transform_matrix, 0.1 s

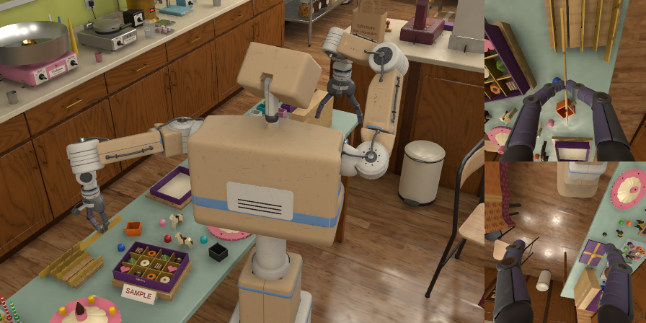R 385 -139 442, 0 0 -100, 0 100 0, 126, tips 0 -74 146, 0 74 147. L -36 611 115, -2 -5 -100, 25 97 -6, 0, tips 0 7 145, 0 -6 146. Base. Camera -1256 -324 1298, 80 26 -54, 30 -95 -3
right matrix: -1.000 0.000 -0.002 0.385 0.000 1.000 -0.003 -0.139 0.002 -0.003 -1.000 0.442; gripper: 0.126; thumb: 0.000 -0.074 0.146; index: 0.000 0.074 0.147
left matrix: -0.968 0.251 -0.020 -0.036 0.251 0.966 -0.053 0.611 0.006 -0.057 -0.998 0.115; gripper: 0.000; thumb: 0.000 0.007 0.145; index: 0.000 -0.006 0.146
base: 0.000 0.000 0.000

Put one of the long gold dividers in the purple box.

right matrix: -1.000 0.000 -0.001 0.385 0.000 1.000 -0.001 -0.139 0.001 -0.001 -1.000 0.442
left matrix: -0.968 0.250 -0.015 0.028 0.251 0.966 -0.058 0.593 0.000 -0.060 -0.998 0.115; thumb: 0.000 -0.001 0.141; index: 0.000 0.008 0.139
